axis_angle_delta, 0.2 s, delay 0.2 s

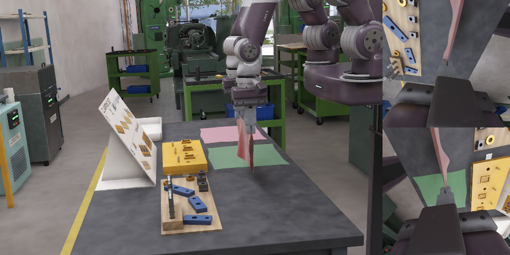R 399 14 190, 0 0 -100, 100 4 0, 2. L 395 215 190, 0 0 -100, -100 -3 0, 2. Base. Camera 591 1428 506, -2 -97 -24, -100 4 -6

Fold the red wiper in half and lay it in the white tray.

right position: 0.0 -0.1 0.0; rotation: 0.86 0.51 -0.11 0.1; gripper: 0.0
left position: 0.0 -0.1 0.0; rotation: 0.99 0.12 0.07 0.2; gripper: 0.0
base: 4.6 -10.1 0.0
